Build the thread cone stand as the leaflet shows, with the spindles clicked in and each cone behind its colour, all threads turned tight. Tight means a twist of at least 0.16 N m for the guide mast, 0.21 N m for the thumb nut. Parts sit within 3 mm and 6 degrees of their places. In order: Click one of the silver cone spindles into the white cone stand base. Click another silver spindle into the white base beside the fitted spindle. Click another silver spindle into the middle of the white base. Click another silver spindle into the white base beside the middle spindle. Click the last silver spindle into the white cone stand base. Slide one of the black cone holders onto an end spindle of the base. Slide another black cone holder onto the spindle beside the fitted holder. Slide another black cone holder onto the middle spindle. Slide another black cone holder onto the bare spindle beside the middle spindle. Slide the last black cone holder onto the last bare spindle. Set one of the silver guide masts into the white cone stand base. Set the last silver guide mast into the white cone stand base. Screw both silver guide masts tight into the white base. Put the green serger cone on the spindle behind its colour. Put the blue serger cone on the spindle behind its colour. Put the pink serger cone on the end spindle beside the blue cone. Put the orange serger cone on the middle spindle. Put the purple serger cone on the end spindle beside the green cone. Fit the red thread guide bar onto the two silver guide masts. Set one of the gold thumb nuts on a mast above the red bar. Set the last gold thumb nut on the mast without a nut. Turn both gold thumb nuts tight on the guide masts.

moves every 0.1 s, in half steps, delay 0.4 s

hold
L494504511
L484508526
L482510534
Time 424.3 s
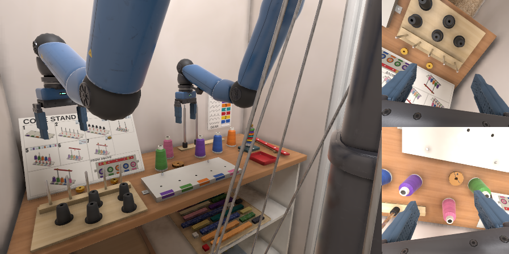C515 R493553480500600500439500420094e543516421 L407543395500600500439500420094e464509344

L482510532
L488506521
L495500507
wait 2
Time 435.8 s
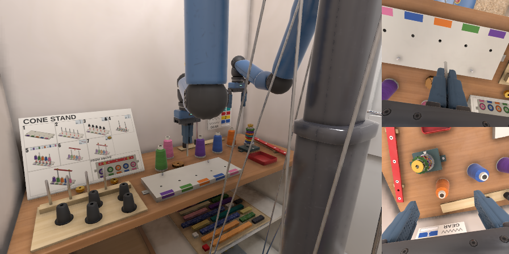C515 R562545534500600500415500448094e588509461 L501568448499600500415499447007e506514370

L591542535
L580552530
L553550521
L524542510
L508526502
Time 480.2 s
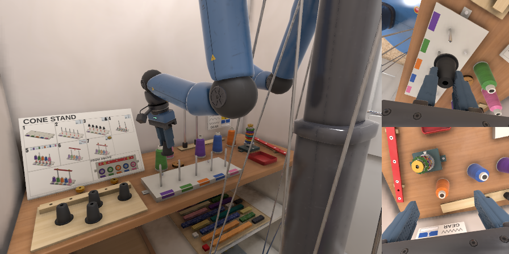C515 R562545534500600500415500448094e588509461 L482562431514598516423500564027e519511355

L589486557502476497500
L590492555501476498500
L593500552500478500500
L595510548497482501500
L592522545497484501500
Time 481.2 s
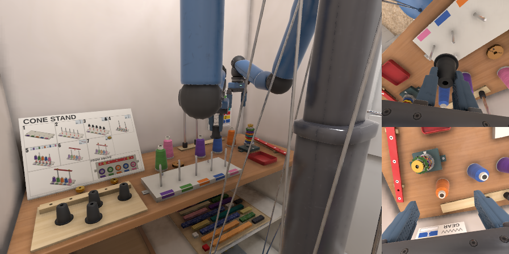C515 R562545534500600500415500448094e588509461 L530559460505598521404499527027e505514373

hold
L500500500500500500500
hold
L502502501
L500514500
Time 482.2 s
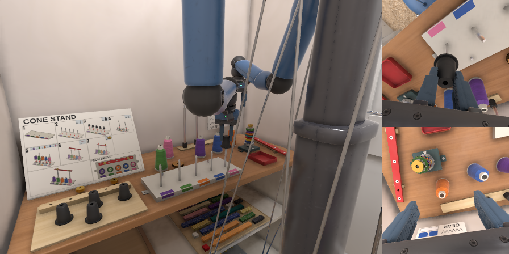C515 R562545534500600500415500448094e588509461 L537572463505598520403500523027e506514376

L500560500
L500544500500500500516
L500524500
hold
hold
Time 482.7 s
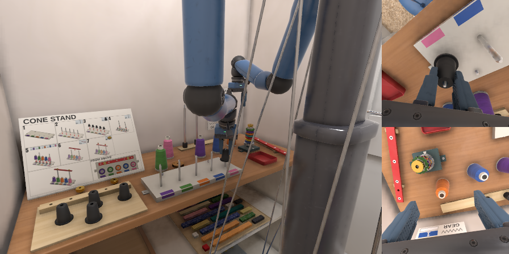C515 R562545534500600500415500448094e588509461 L537589463505598520403500523027e507514379

hold
L500500500
L500496500
L501474498
L501450498
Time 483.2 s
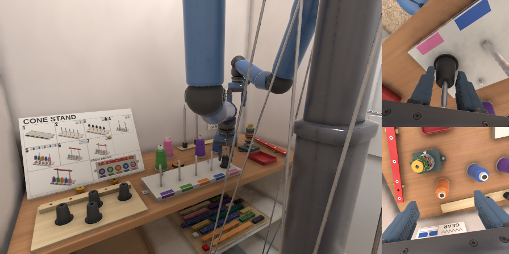C515 R562545534500600500415500448094e588509461 L537594463504598520403500523043e508514380

L498438499
L497436498500500500504
L481436489498496499500
L460440478497490501500
L433450464495482501500
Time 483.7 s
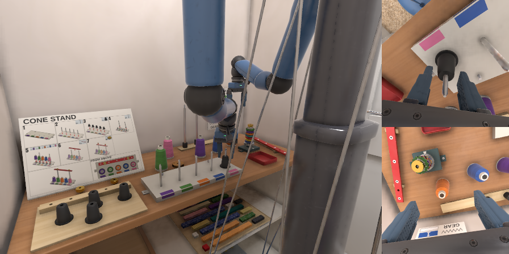C515 R562545534500600500415500448094e588509461 L537587463505598520403500523043e507514377

L416462453495478501500
L409472446493478500500
L402480445492476502500
L402490445493476503500
L402496445495478501500
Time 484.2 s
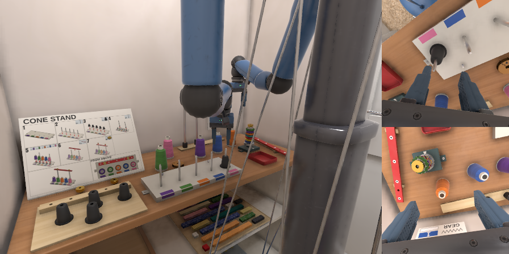C515 R562545534500600500415500448094e588509461 L527571457503598518401500513047e504514367

L402500445493480500500
L402504445493480500500
L402508445495480501500
L401512444495480501500
L401514444495478501500
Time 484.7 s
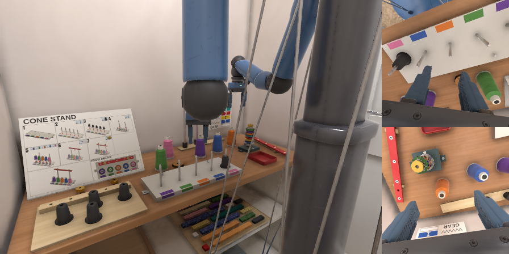C515 R562545534500600500415500448094e588509461 L500567442500599512400501492047e509512355

L402518445493478500500
L403520448493478500500
L403522448493478500500
L404530446493476500500
L407536448494476499500
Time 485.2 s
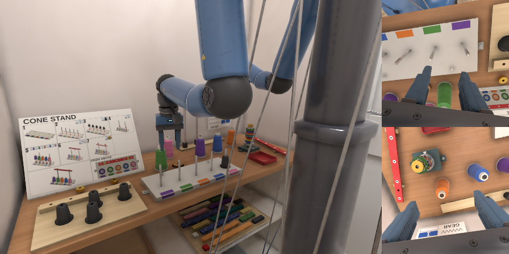C515 R562545534500600500415500448094e588509461 L474569427499600507404501473047e519511357

L416548453496478500500
L431560460495482501500
L455558475496488500500
L478546489
L493526496499498502500
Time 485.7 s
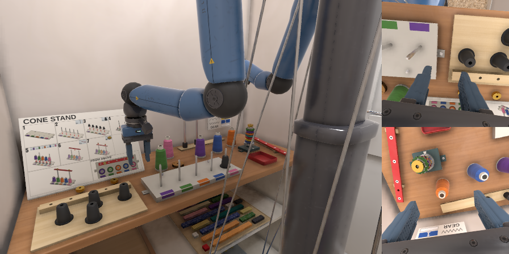C515 R562545534500600500415500448094e588509461 L449577414500600502411501454047e515514370

hold
hold
hold
L500516500
L500534500
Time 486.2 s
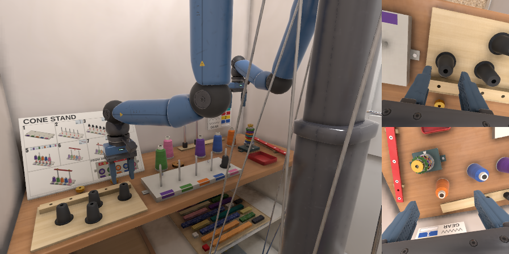C515 R562545534500600500415500448094e588509461 L441589409500600500415500447047e510514373

L500538500
L500532500
L500518500
hold
hold
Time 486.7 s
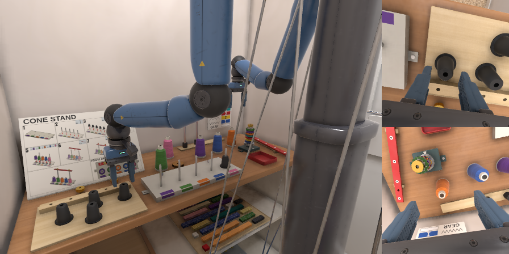C515 R562545534500600500415500448094e588509461 L441593409500600500415500447047e509514373

L501500498500500500460
L501500498500500500460
L500500500500500500460
hold
L500500500500500500465
hold
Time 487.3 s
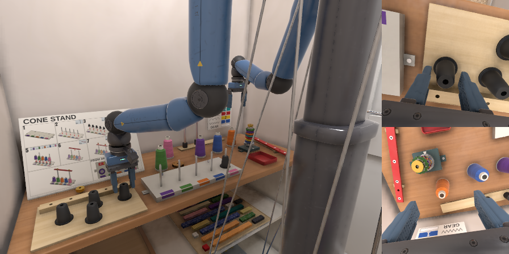C515 R562545534500600500415500448094e588509461 L441597409500600500415500447047e509514374

L500494500
L503470502
L511444509
L530426523
L551420536
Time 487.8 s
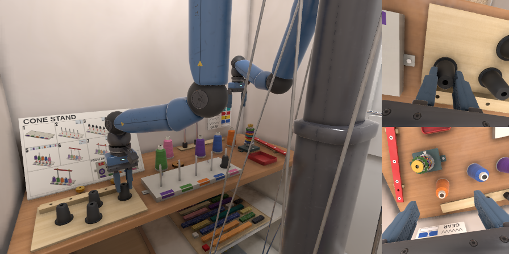C515 R562545534500600500415500448094e588509461 L441597409500600500415500447028e509514374

L567426548
L575436553
L584446554
L589454554
L594460550
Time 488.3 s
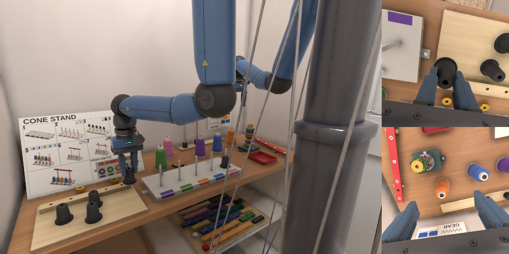C515 R562545534500600500415500448094e588509461 L449579415499600500415499447028e515513368

L595462548
L598466546
L601472545
L601476545
L602480548
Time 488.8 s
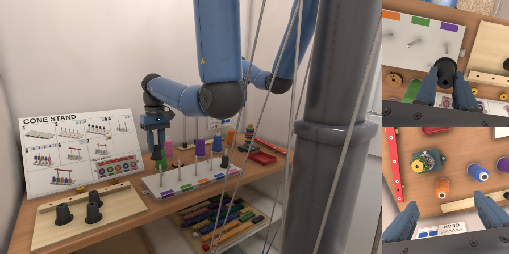C515 R562545534500600500415500448094e588509461 L472566429499600500415499447028e514513361

L604490549
L602504548
L596524547
L583540541
L556546527
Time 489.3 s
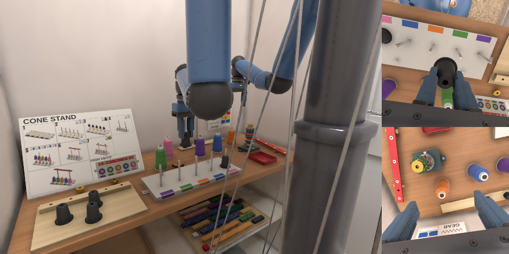C515 R562545534500600500415500448094e588509461 L499559442499600500415499447028e506514365

L528542515
L511526505
hold
hold
hold
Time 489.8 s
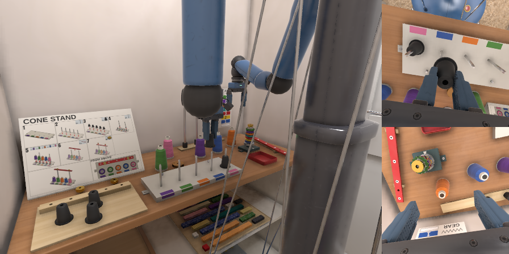C515 R562545534500600500415500448094e588509461 L520568452500600499415499447028e506514374

L500514500
L500530500
L500546500
L500560500
L500570500
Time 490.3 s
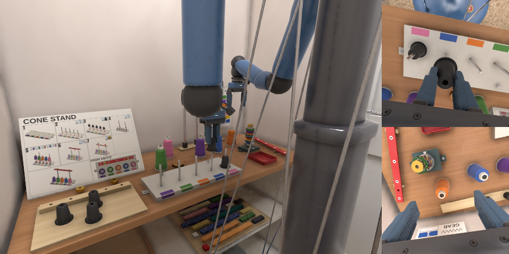C515 R562545534500600500415500448094e588509461 L521570452500600500415500447028e506514374

L500572500
L500560500
L500544500500500500516
L500524500
hold
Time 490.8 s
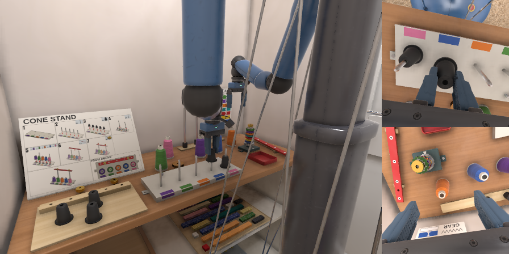C515 R562545534500600500415500448094e588509461 L521586452500600499415500447028e506514375

hold
L501500498
hold
L500496500
L500476500
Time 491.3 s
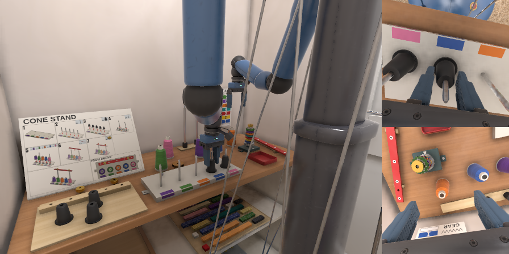C515 R562545534500600500415500448094e588509461 L521594452500600499415500447044e506514377

L500452500
L500440500
L497436498500500500504
L483432490
L466434479498502499500
L442446465498504499500
